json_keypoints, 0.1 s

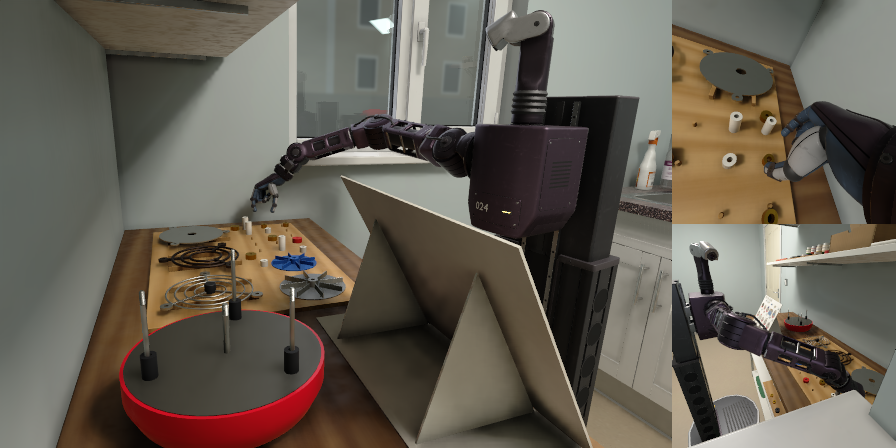R 362 -662 71, 17 20 -97, 76 -65 0, 28, tips 13 11 104, 13 67 105, 5 37 62, -8 34 55, -18 33 50. Base. Camera 878 577 375, -52 -82 -25, -85 53 2
{"arm": {"points": [341.7, -686.2, 186.8, 343.8, -646.9, 71.0, 380.0, -677.9, 70.9], "thumb": [13.1, 11.4, 104.1], "index": [13.0, 66.6, 105.4], "middle": [5.1, 36.5, 62.2], "ring": [-8.5, 34.0, 55.4], "little": [-18.0, 32.6, 49.9]}, "base": [0.0, 0.0, 0.000]}

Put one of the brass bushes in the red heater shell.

{"arm": {"points": [341.0, -686.6, 173.7, 345.8, -649.5, 57.9, 376.7, -676.0, 57.8], "thumb": [13.1, 16.4, 104.1], "index": [13.0, 61.6, 105.4], "middle": [5.1, 36.5, 62.3], "ring": [-8.5, 33.8, 55.0], "little": [-17.8, 32.6, 49.8]}}
